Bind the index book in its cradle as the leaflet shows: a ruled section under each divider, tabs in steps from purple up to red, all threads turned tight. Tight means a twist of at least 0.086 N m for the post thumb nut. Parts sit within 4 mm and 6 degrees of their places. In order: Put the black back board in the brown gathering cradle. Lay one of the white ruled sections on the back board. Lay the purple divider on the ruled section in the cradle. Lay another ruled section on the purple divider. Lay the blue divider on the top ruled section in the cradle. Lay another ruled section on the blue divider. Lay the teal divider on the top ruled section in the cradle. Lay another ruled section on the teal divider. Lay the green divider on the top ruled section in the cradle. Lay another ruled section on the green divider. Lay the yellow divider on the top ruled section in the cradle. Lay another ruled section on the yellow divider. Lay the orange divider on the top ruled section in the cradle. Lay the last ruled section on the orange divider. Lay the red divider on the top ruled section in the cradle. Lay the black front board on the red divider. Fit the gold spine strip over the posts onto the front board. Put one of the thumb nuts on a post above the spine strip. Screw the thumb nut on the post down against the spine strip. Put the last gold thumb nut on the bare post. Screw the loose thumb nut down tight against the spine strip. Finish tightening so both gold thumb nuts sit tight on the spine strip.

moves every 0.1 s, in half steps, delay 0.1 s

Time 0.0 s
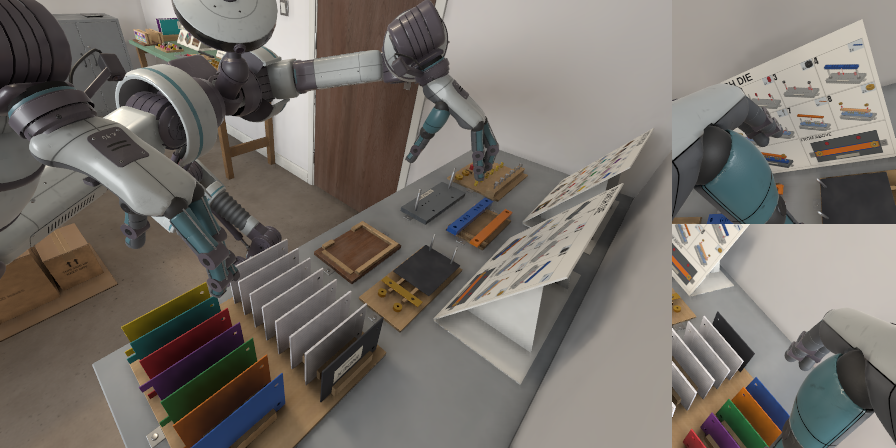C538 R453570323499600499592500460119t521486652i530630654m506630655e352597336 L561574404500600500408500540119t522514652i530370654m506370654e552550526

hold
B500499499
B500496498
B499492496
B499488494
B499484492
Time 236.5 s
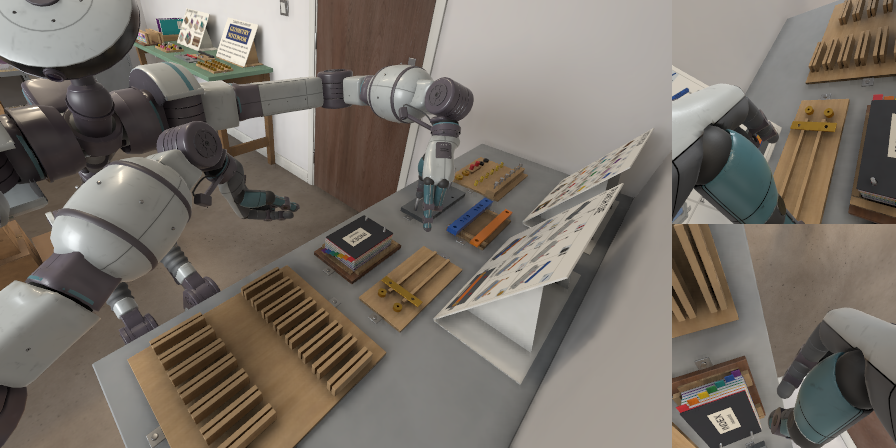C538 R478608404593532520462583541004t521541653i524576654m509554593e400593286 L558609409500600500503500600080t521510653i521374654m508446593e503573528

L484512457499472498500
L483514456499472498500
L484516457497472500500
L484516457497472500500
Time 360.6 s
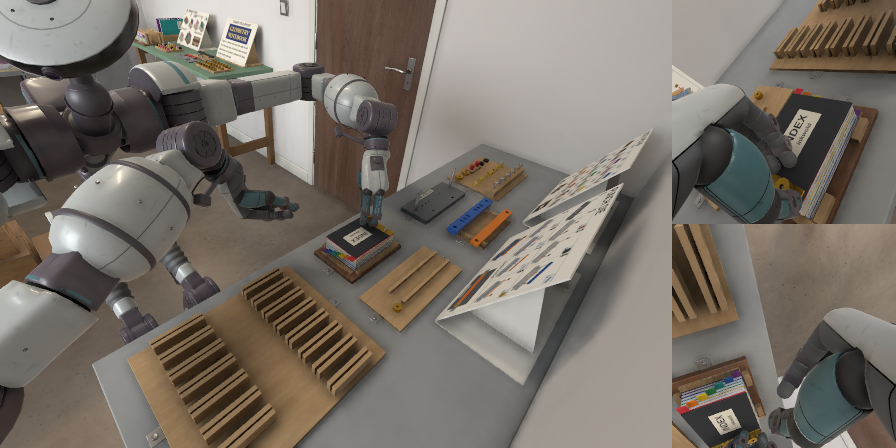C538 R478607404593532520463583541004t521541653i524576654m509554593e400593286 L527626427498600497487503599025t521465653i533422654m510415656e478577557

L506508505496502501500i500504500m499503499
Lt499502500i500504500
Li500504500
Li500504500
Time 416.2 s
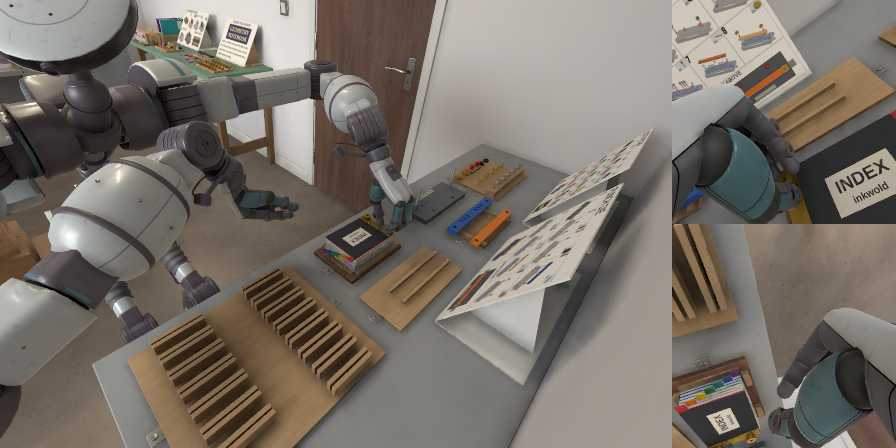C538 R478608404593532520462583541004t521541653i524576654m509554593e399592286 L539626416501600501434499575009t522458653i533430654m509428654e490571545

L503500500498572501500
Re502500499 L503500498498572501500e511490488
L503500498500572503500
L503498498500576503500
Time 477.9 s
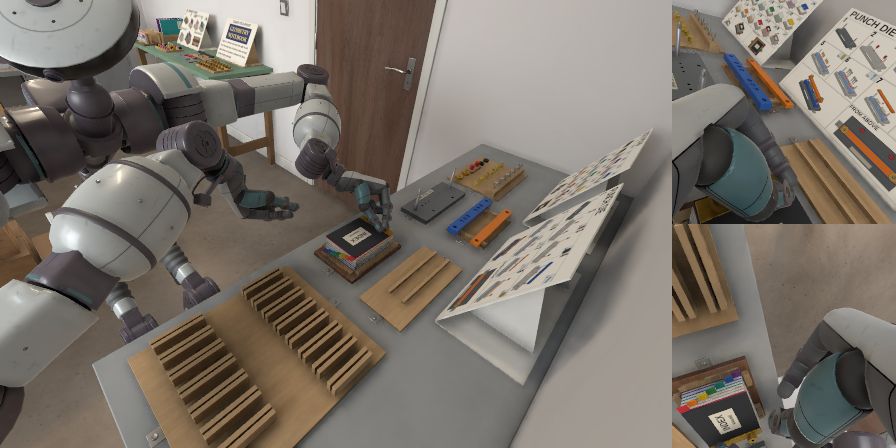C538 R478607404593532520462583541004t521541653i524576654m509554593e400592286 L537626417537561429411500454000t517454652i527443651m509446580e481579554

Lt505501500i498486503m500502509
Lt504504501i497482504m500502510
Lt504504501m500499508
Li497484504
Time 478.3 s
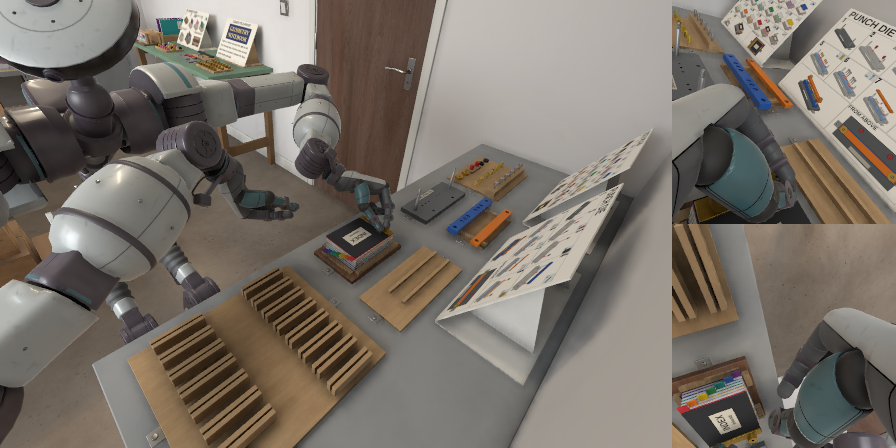C538 R478607404593532520463583541004t521541653i524576654m509554593e400592286 L537625416536561429411500454000t520457653i526436652m509448591e481579554

Li497484504
Li497483504
Lt500503500i497484503
L502504503t500506500i497481502
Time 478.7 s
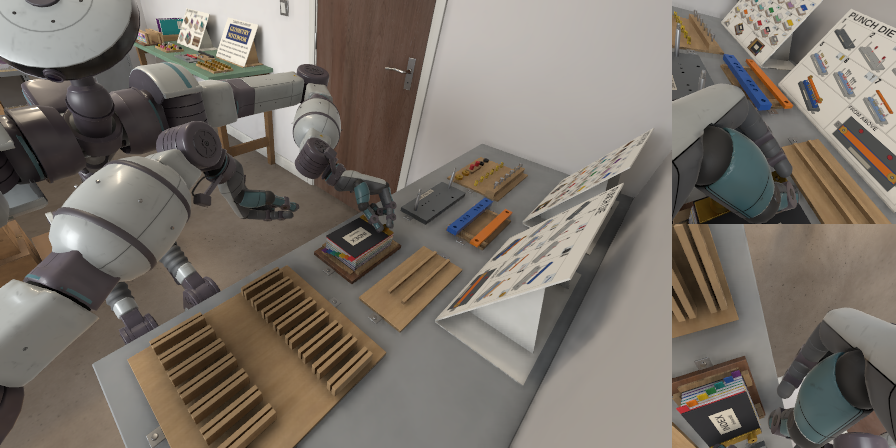C538 R478608404593532520462583541004t521541653i524576654m509554593e400592286 L537625417537561430411500454004t521459653i523422655m509446593e481579554

Li498485500
Li500500499
Li501507499
Li501509499
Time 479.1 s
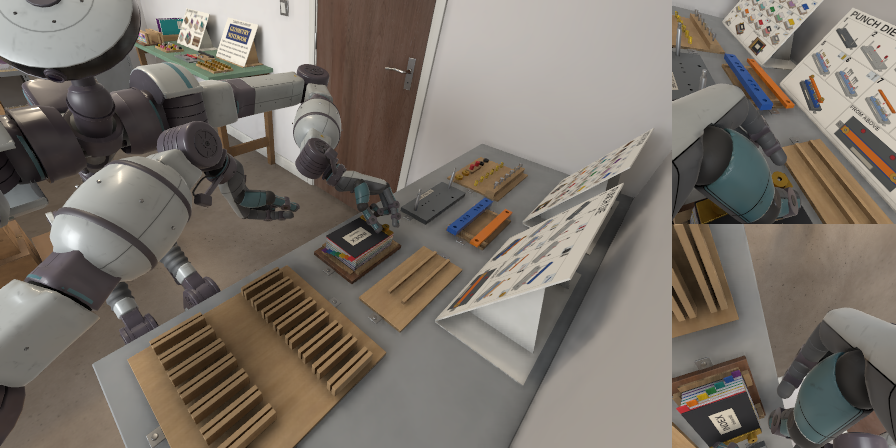C538 R478608404593532520462583541004t521541653i524576654m509554593e400592286 L537626417537561430411500454014t521464653i522413656m509446593e481579555

Lt500505500i500501499
hold
hold
Lt501502500i500499500
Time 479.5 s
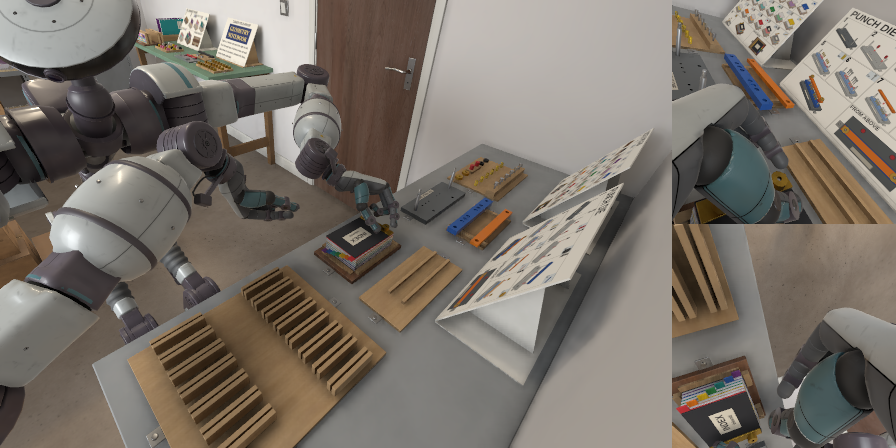C538 R478608404593532520462583541004t521541653i524576654m509554593e400592286 L537626417537561430411500454018t521469653i523415655m509446593e481579555

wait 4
L501502502t500499500
L502504503t500494499i500504499m500500499
L502506506t500498500i500501500m499500500
L502508506t500497499i500502500
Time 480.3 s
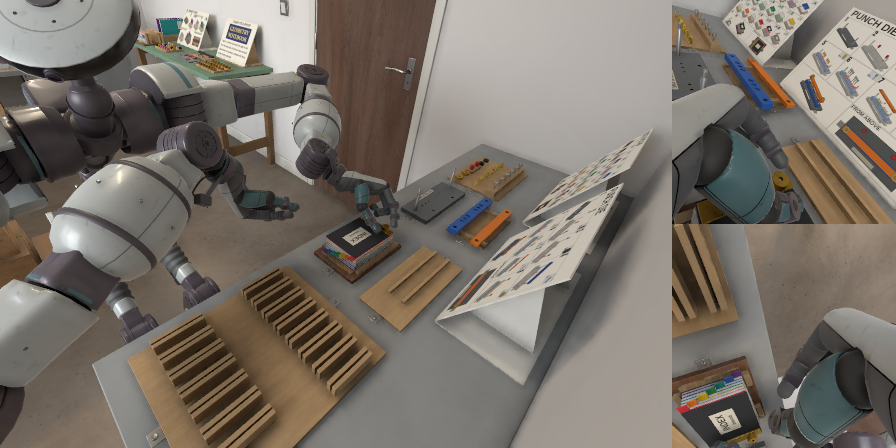C538 R478608404593532520462583541004t521541653i524576654m509554593e400592286 L538626418537561430411500454014t522466653i523417654m509446592e480579555

L501508504501498502500t501492498i501507499m500500497
L501504504t500501500i500499500m500500501
L501502502502500499500i500499501m500500501
hold
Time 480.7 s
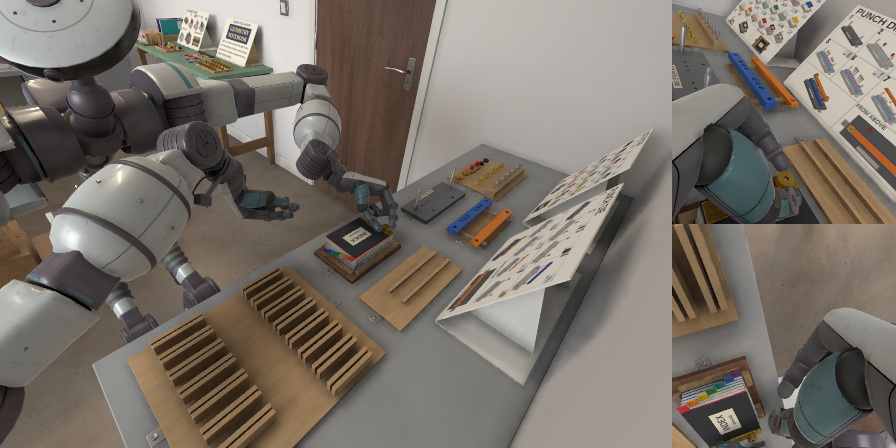C538 R478608404593532520462583541004t521541653i524576654m509554593e400592286 L538628419537562430412500453012t522464653i523417654m508446593e480579555

L500500500500500500500
Lt499500501i500502500
Lt499496500i500506499
Li500507500
Lt500495500
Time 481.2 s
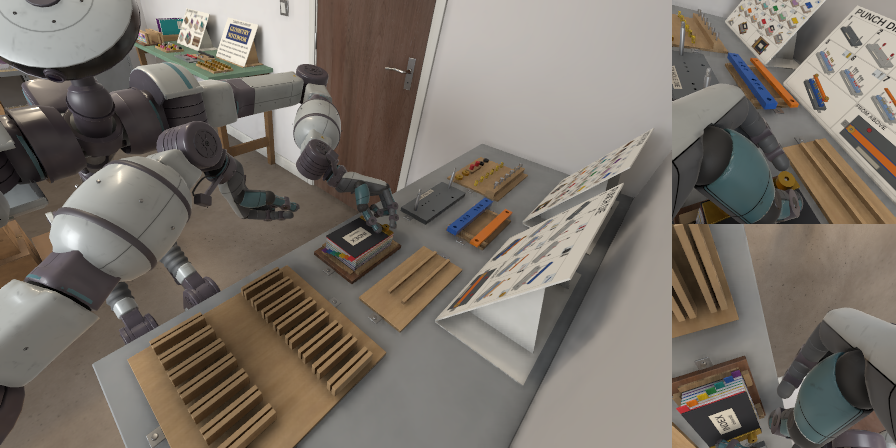C538 R478608404593532520462583541004t521541653i524576654m509554593e400592286 L538627419537562430412500453009t522464653i523421655m508446593e480579555

Lt500496500i501505500
Lt499496500i500501499
Lt499498500
Lt500493498i501510498m500500499
Lt501485495i503518495m500501496
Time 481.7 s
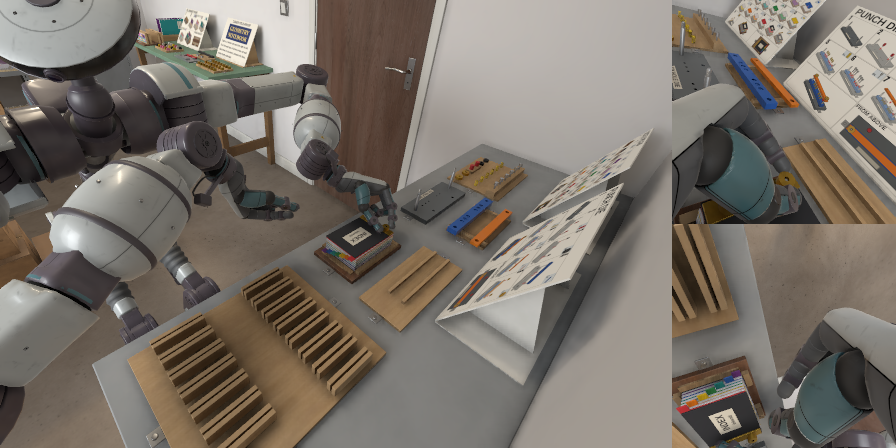C538 R478608404593532520462583541004t521541653i524576654m509554593e400592286 L538627419537562430412500453006t522460654i523423655m508446593e480579555

Lt502479493i504524492
Lt501485495i503517494m500500496
Lt500492498i501510497m500500496
Lt501489497i502512496m500500496
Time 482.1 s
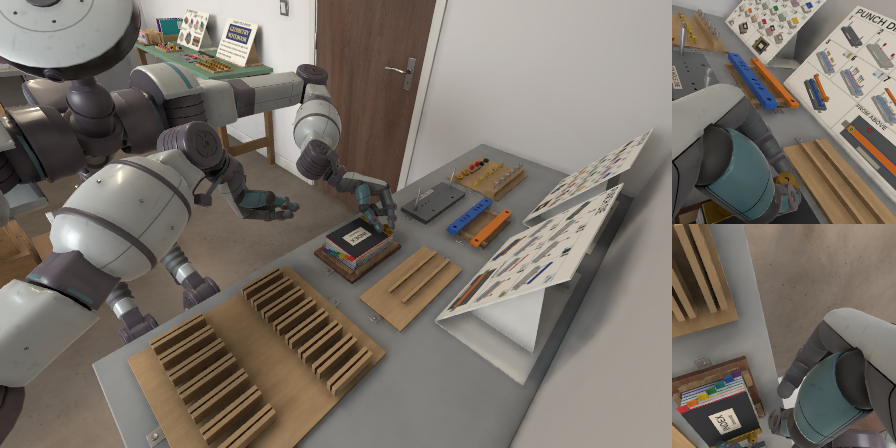C538 R478608404593532520462583541004t521541653i524576654m509554593e400592286 L538628419537562430412500453003t522460653i524425655m508446589e480579555

Lt501487496i502514495m500500496
Lt501488496i502513496m500500496
Lt500491497i501510497m500500496
Lt501489497i502512497m500500496
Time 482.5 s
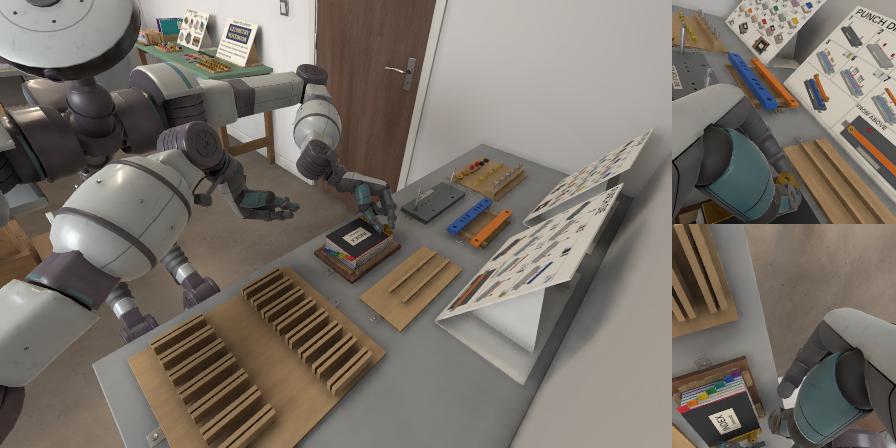C538 R478608404593532520462583541004t521541653i524576654m509554593e400592286 L538628419537562430412500453004t522460653i524425655m508446583e480579555

Lt501491498i502510497
Lm500499498
Lm500499498
Lm500498498
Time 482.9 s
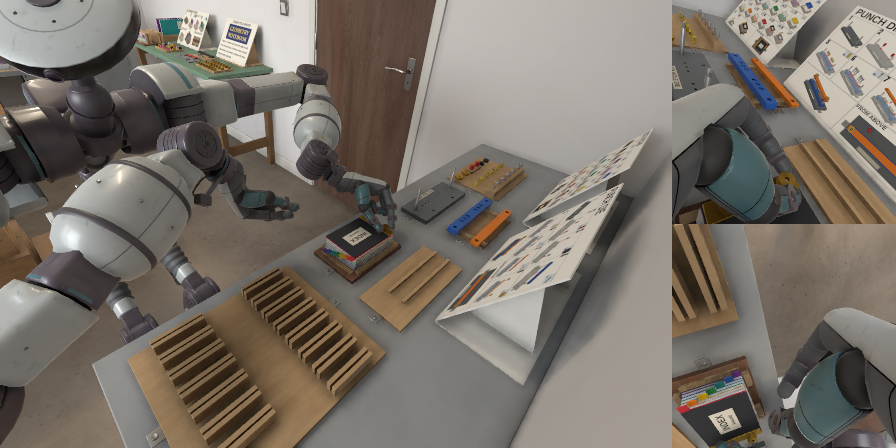C538 R478608404593532520462583541004t521541653i524576654m509554593e400592286 L538628419537562430412500453004t522460653i524425655m508445580e480579555

L500500500500504500500
L503500500500516500500
L504500502500530500500t500490497i501511497
L505500504500536500500t500488496i501514496
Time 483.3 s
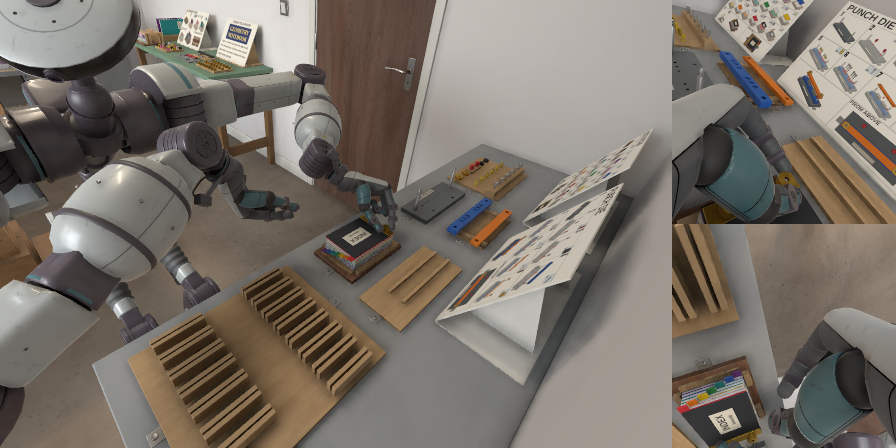C538 R478608404593532520462583541004t521541653i524576654m509554593e400592286 L538628418531562428408500460005t523460653i524425655m508444578e478579557

L505500504500534500500t500485495i502516495
L504500502500522500500t500483495i503518494
Lt501481494i504520493
Lt501479493i504521492
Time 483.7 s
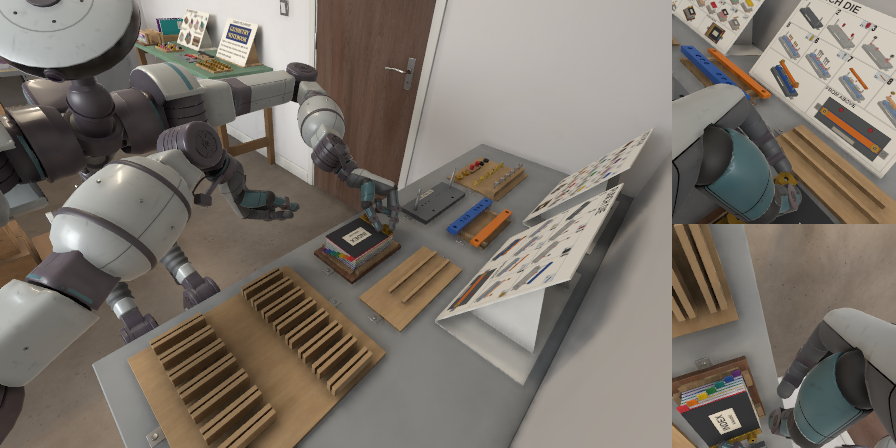C538 R478608404593532520462583541004t521541653i524576654m509554593e400592286 L538628418517562423402500479004t523460653i524426655m508444578e470580563

Lt500485496i502515495
Lt500491497i501509497
Lt500497499i500503499
Lt500500499i501500500
Lt500501500i500499500
hold
Lt500501500i500499500
Lt500502500i500498500
Lt500507500i499493500m500502503
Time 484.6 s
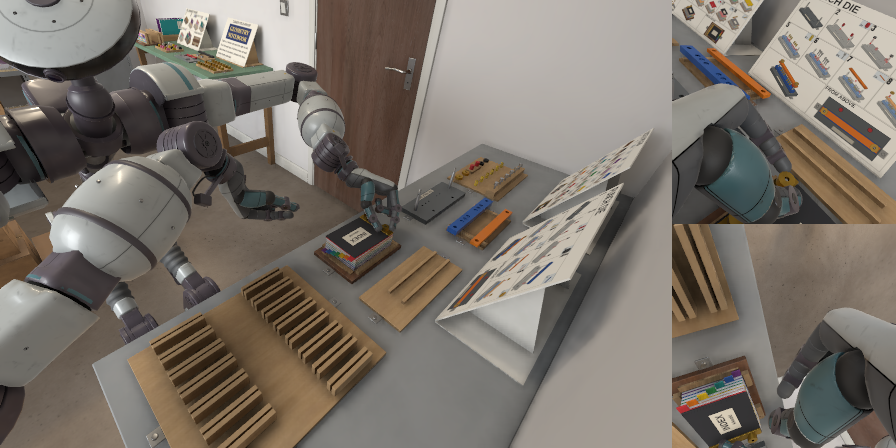C538 R478608404593532520462583541004t521541653i524576654m509554593e400592286 L538628419516562423402500479008t523462653i524423655m508444578e470580563

Lt499506500m500502509
Lm500501510
Lm500501509
Lm500500506
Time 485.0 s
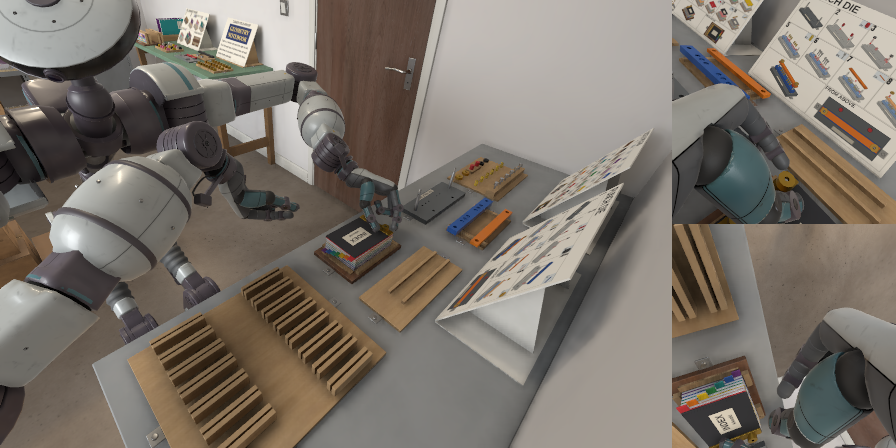C538 R478608404593532520462583541004t521541653i524576654m509554593e400592286 L538628419516562423402500479016t522468653i523416655m509446587e470580563

Lt499501501m500500503
Lm500499502
Lt498501501m500499502
Lt498501500
Lm500500501
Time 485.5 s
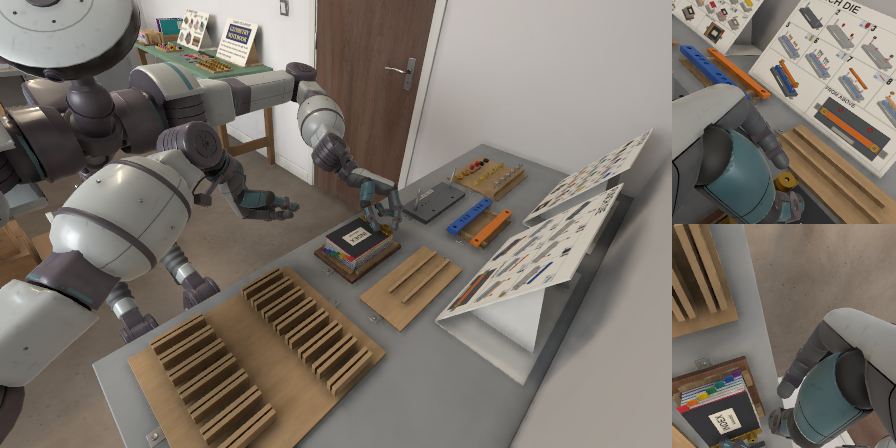C538 R478608404593532520462583541004t521541653i524576654m509554593e400592286 L538627419516562423402500479016t522468653i523416655m509446593e470580563

Lt498502500i499500500
L498498504t498502500
L497492510
L497484517
L493478522t500499500
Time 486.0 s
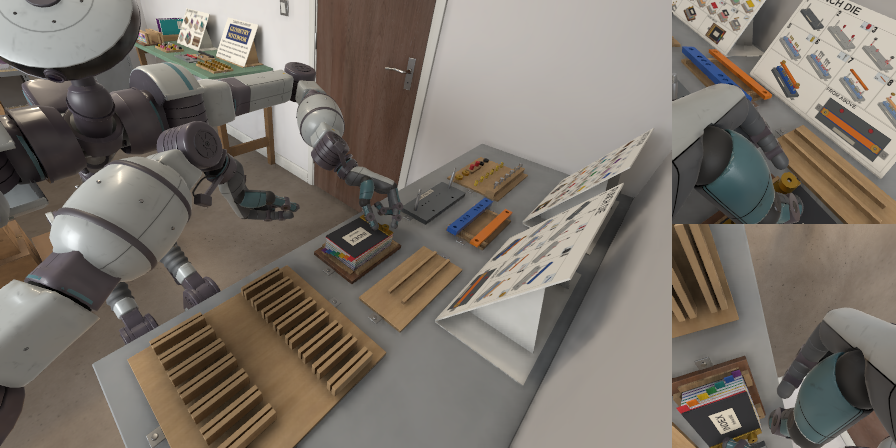C538 R478608404593532520462583541004t521541653i524576654m509554593e400592286 L538626421516562423402500479018t520469653i523416655m509446593e467580565

L487480526500502500500t501499500
L481484528e460510526
L476490532500502500500t501499500
L470496534498504501500
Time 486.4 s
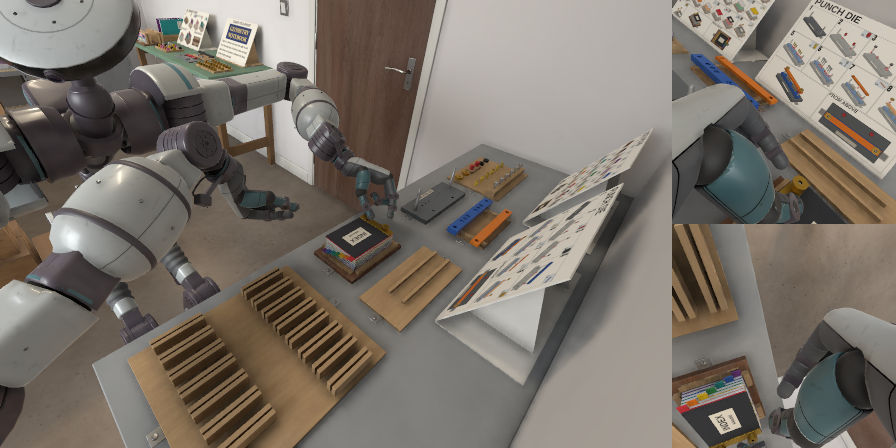C538 R478608404593532520462583541004t521541653i524576654m509554593e400592286 L535622426516562423402500480017t521469653i523416655m509446593e461581569

L467502533
L469504529
L475508520500498500500
L484510512500494500500
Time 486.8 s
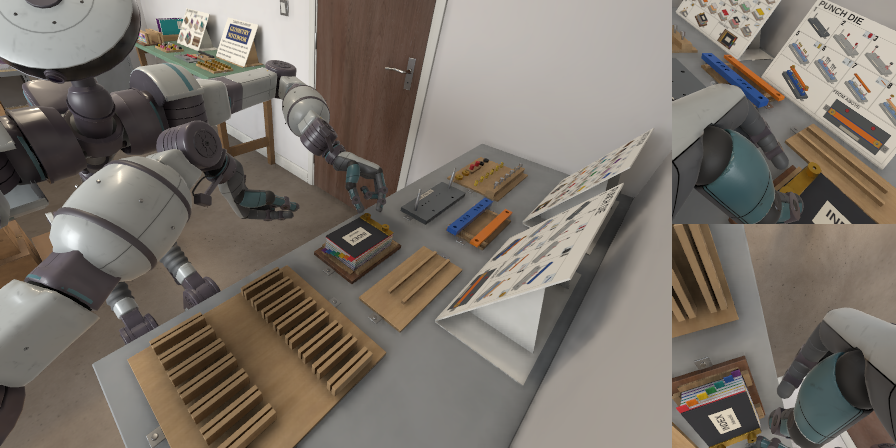C538 R478607404593532520462583541004t521541653i524576654m509554593e400593286 L528623433515561423402500481017t521468653i523416655m509446593e450581575

L492510503500492500500
L498508497500494500500
hold
L499502498
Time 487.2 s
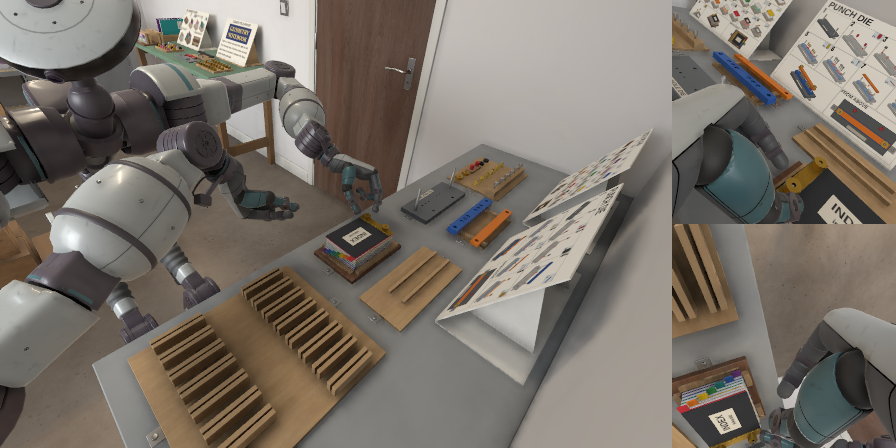C538 R478608404593532520462583541004t521541653i524576654m509554593e400593286 L527625433518561423403500477017t521468653i523416655m509446593e449582575

hold
L500500500
Lt500499500
L502502499500498500500
L500504497
L500506493
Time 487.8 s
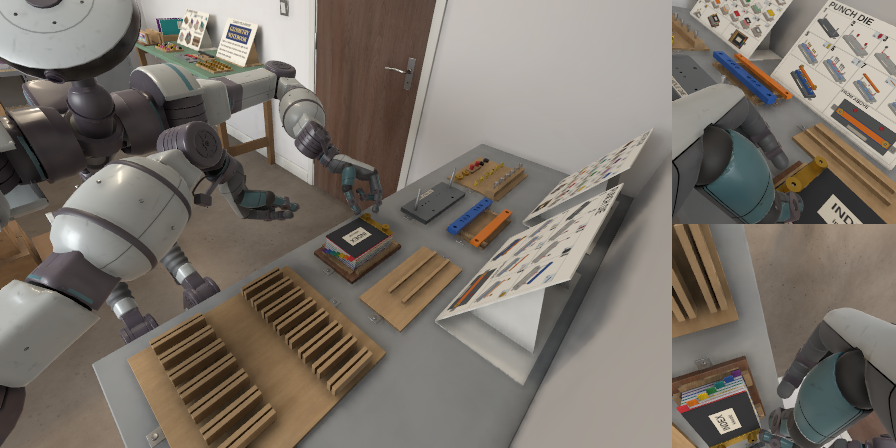C538 R478608404593532520462583541004t521541653i524576654m509554593e400592286 L527625433519562423403500476016t521467653i523416655m509446593e450582575

L500508490
L502510489500498500500
L502510489
L501506492
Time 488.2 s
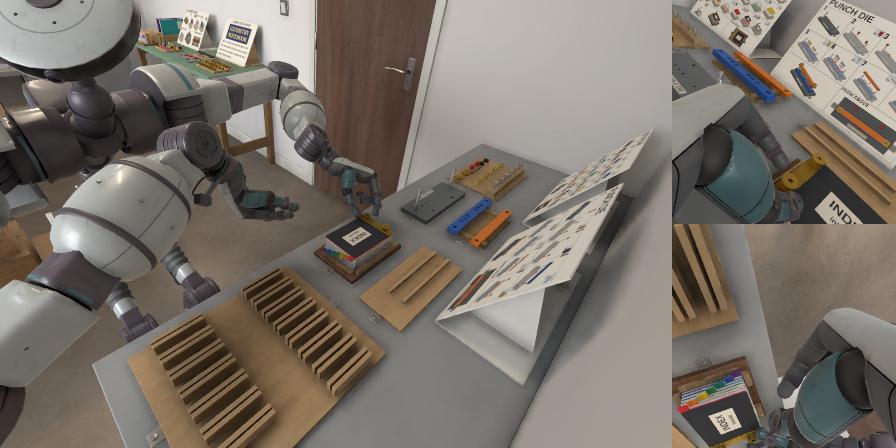C538 R478608404593532520462583541004t521541653i524576654m509554593e400592286 L527627431519561424403500475016t521467653i523416655m509446593e452582574

hold
L500502500
Lt500498500i501503500
Lt500495500i501507500
hold
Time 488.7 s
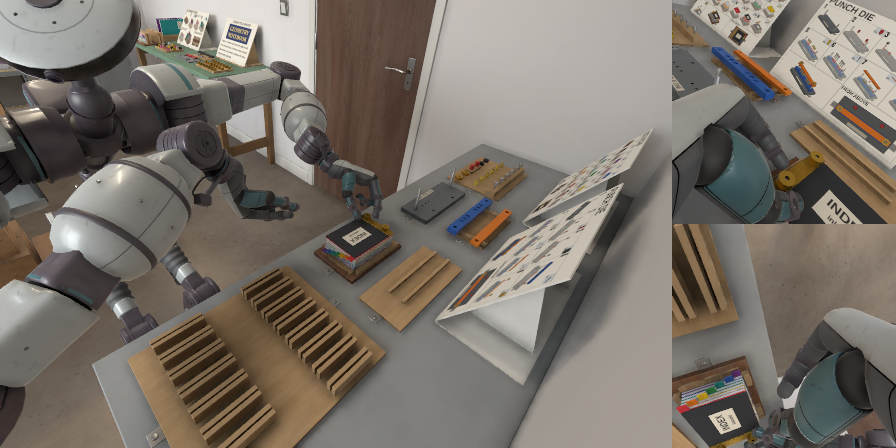C538 R478608404593532520462583541004t521541653i524576654m509554593e400592286 L527627430520561424403500475014t522466654i523417655m509446593e454582573

Lt499495500i500506500
Lt499495500i501506500
Lt499495500i500501500
Lt499495499
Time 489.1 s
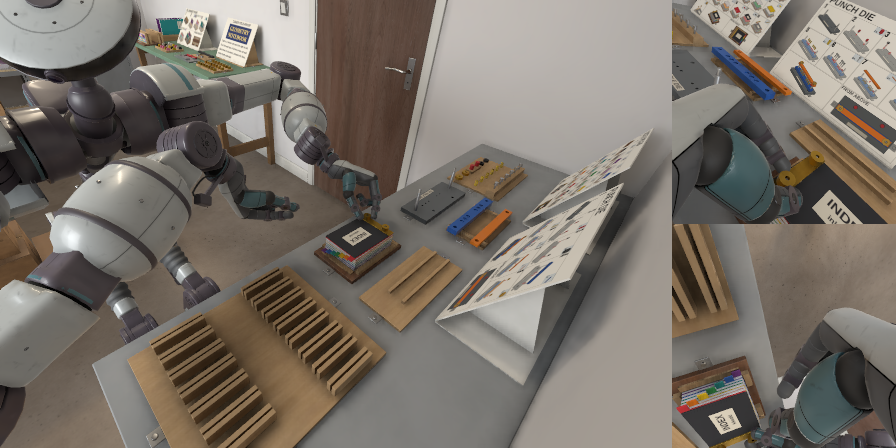C538 R478608404593532520462583541004t521541653i524576654m509554593e400592286 L527627430520561424403500475006t523461654i524423656m509446593e454582573

Lt499495498i501508498
Lt500488496i503517495m500500497
Lt501480493i504525491m500501496
Lt501481494i504522492
